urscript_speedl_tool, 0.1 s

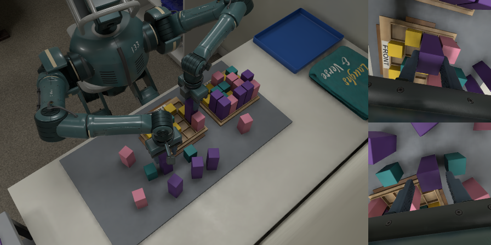R -59 949 458, 0 100 -1, -86 -1 -51, 57. L 35 930 666, 0 100 0, 62 0 -78, 37. Base. Camera 1075, 1 85 53, 100 -1 0

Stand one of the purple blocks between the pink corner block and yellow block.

speedl(in_tool([0.000, 0.000, 0.040, 0.00, 0.00, 0.00]), a=5) # right
rq_move(123) # right
speedl(in_tool([0.000, 0.000, 0.049, 0.00, 0.00, 0.00]), a=5) # left
rq_move(190) # left
set_base([0.000, 0.000, 0.00])
